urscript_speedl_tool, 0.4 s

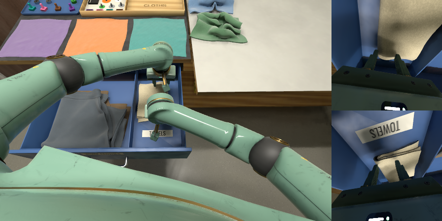R -18 585 281, -3 93 38, -100 -3 1, 46. L -21 588 434, -3 98 17, -100 -3 1, 46. Base. Head 14 63. Camera 1288, 0 89 45, 100 0 0

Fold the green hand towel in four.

speedl(in_tool([-0.025, 0.000, -0.071, 0.03, 0.01, -0.01]), a=5) # right
rq_move(148) # right
speedl(in_tool([-0.011, -0.001, -0.076, 0.01, 0.00, 0.00]), a=5) # left
rq_move(148) # left
set_base([0.000, 0.000, 0.000])
set_head([0.00, 0.00])
